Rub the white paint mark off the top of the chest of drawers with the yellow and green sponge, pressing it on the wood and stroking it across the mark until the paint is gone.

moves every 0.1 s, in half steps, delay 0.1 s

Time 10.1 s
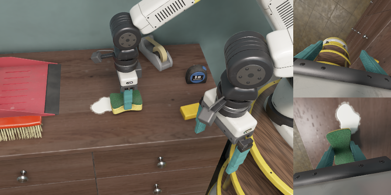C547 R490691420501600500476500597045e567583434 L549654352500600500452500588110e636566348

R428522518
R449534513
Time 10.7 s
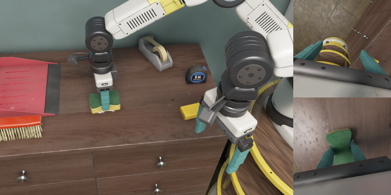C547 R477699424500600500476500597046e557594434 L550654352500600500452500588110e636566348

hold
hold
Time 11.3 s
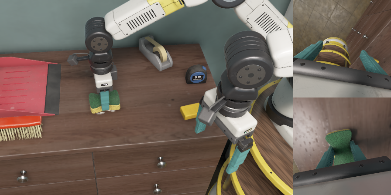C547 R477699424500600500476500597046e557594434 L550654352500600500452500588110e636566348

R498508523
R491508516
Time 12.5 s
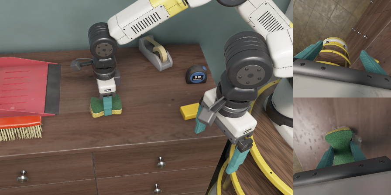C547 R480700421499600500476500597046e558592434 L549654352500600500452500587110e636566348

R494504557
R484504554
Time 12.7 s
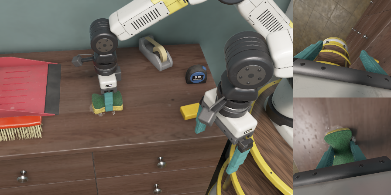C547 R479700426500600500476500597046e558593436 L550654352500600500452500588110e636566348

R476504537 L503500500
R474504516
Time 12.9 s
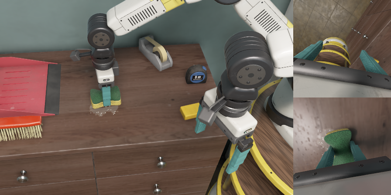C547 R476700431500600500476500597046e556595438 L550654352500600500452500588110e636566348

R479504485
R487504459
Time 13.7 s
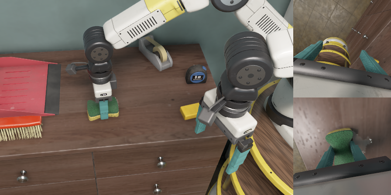C547 R479700414499600501476499597046e557593430 L550654352500600500452500588110e636566348

R531504536
R515504562
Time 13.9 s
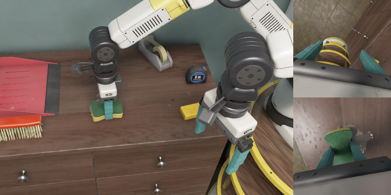C547 R482700417499600500476499597046e559591432 L550654352500600500452500587110e636566348

R499504578
R484504582 L502498501
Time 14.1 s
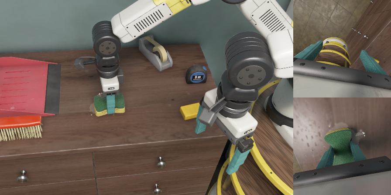C547 R481700425500600500476500597046e559591435 L550654352500600500452500588110e636566348

R470506570
R463504549
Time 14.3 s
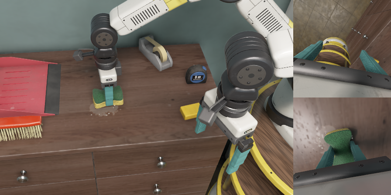C547 R478700432500600500476500597046e557594438 L550654352500600500452500588110e636566348

R465504512
R473504476
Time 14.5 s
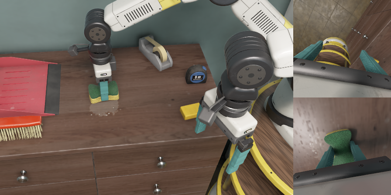C547 R474700435501600500476500597046e555597439 L550654352500600500452500588110e636566348

R486504444
R501504420
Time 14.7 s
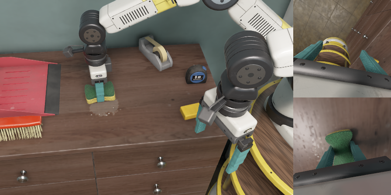C547 R471700430500600500476500597046e553599436 L549654352500600500452500588110e635566348

R517504409499500502500
R532504413
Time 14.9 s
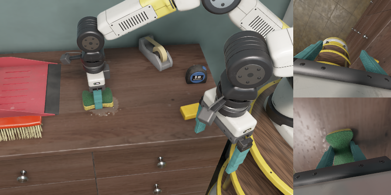C547 R472700421500600501476499597046e553597432 L549654352500600500452500588110e636566348

R545504429
R552504451
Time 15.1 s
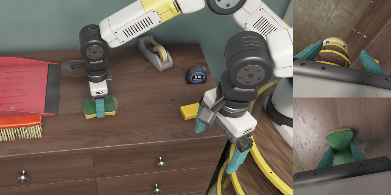C547 R476700413499600501476499597046e556595429 L549654352500600500452500588110e636566348

R550504491
R541504532
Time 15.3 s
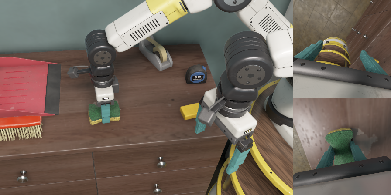C547 R481700412499600500476499597046e559591428 L550654352500600500452500588110e636566348

R525504565
R509504585
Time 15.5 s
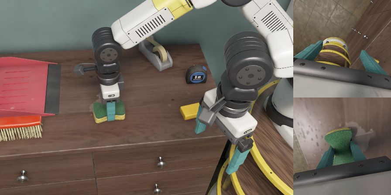C547 R483700418499600500476500597046e560590432 L550654352500600500452500587110e636566348

R489504592
R474504589
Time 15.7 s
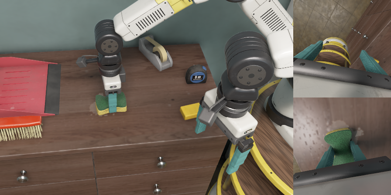C547 R482700427499600499476500597046e560590436 L550654352500600500452500588110e636566348

R462504571
R457504548
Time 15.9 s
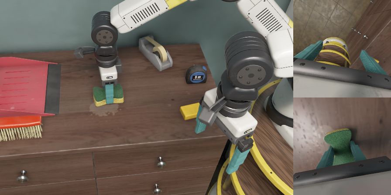C547 R478700435500600499476501597046e557594439 L550654352500600500452500588110e636566348

R460504504
R469504464
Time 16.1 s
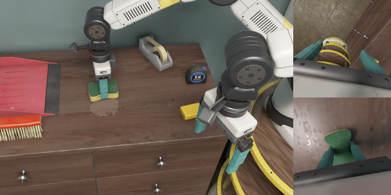C547 R473700436500600499476501597046e554598439 L550654352500600500452500588110e636566348

R486504429
R506504409
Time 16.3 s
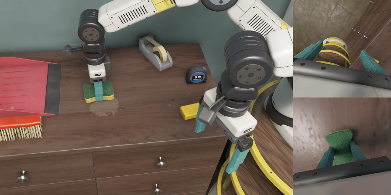C547 R471700430500600500476500597046e553599436 L549654352500600500452500588110e635566348

R523504401
R536504408e509486467
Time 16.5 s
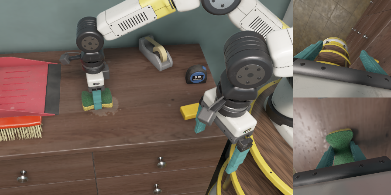C547 R472700420500600500476499597046e553598431 L549654352500600500452500588110e636566348

R549504427
R555502446
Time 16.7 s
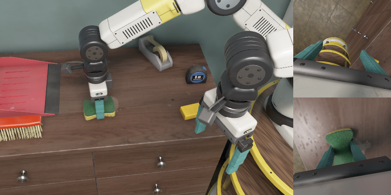C547 R476700412499600501476499597046e556595429 L549654352500600500452500588110e636566348

R554488448
R547474447
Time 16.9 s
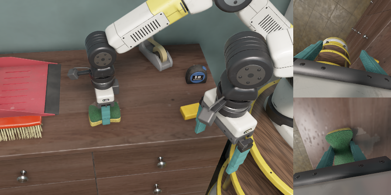C547 R482699407499600500476499597046e559591427 L550654352500600500452500587110e636566348

R538460446
R532452451
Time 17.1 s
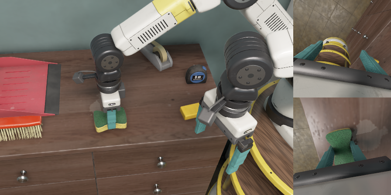C547 R485695401499600500476500597045e562588425 L550654352500600500452500587110e636566348

R522468469
hold
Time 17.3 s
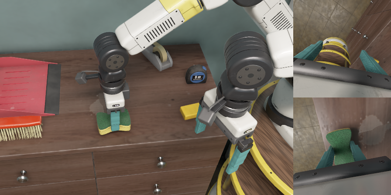C547 R488691397500600500476500597045e564586423 L550654352500600500452500588110e636566348

R503498500
hold
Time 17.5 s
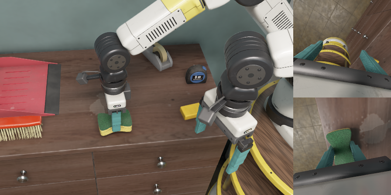C547 R488691397500600500476500597045e564586423 L549654352500600500452500588110e636566348

R506496502
R524496512
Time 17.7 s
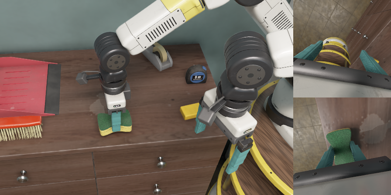C547 R488691397500600500476500597045e564586424 L549654352500600500452500588110e636566348

R545498522
R566498535
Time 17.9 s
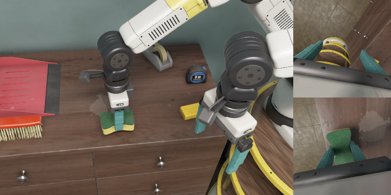C547 R493691400500600500476500597045e568583425 L549654352500600500452500588110e636566348

R579498541
R585500543
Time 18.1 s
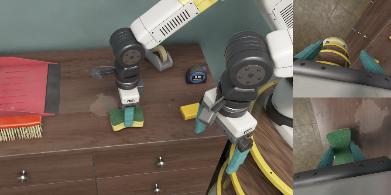C547 R501691405499600500476500597045e574578428 L550654352500600500452500588110e636566348

R582504541
R568516536
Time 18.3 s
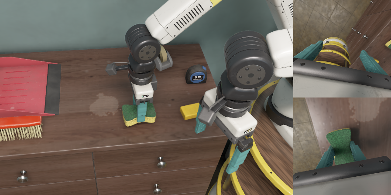C547 R510692409499600500476500597045e580574431 L550654352500600500452500588110e636566348

R552526527
R530528514
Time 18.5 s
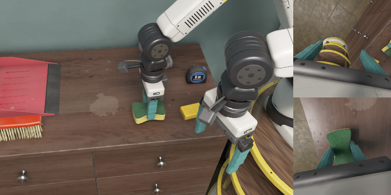C547 R516695412499600500476500597045e583572432 L550654352500600500452500588110e635566348

R512522504
R504512501
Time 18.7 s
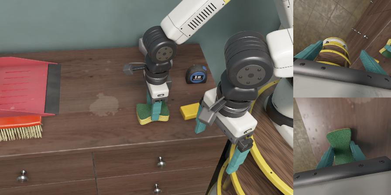C547 R517698413500600500476500597045e582573432 L549654352500600500452500588110e635566348

hold
hold
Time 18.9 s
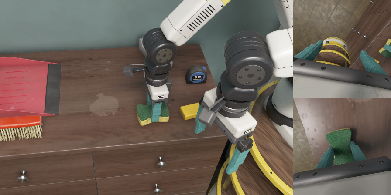C547 R517698413500600500476500597045e582573432 L549654352500600500452500588110e635566348

R503500500500500500540
R503500500500500500540
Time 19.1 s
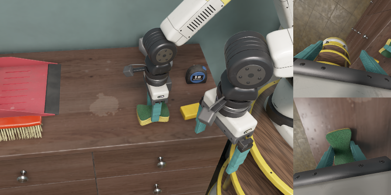C547 R517698413500600500476500597045e582573432 L550654352500600500452500588110e636566348

R503498500500500500540
R503498500500500500540
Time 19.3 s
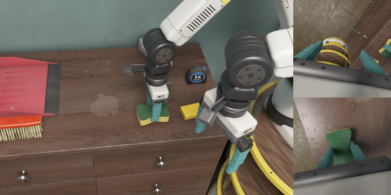C547 R517698413500600500476500597045e582573432 L550654352500600500452500588110e636566348

R503500500500500500540
R503500500500500500522
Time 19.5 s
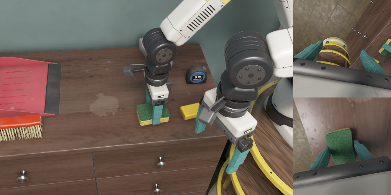C547 R517698413500600500476500597085e582573432 L550654352500600500452500588110e636566348

hold
hold
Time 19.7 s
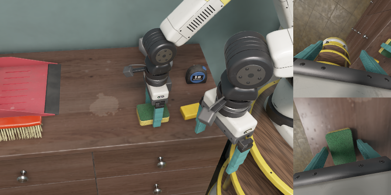C547 R517698413500600500476500597085e582573432 L550654352500600500452500588110e636566348

R503486500
R503466500
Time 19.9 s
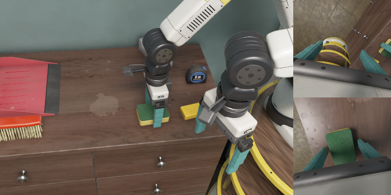C547 R517697413500600500476500597089e582573432 L549654352500600500452500588110e636566348

R503442500
R502418501
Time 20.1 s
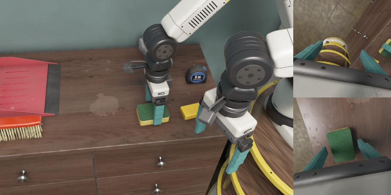C547 R517691413500600500476500597089e586571433 L550654352500600500452500588110e636566348

R500414500500502500521
R500428500
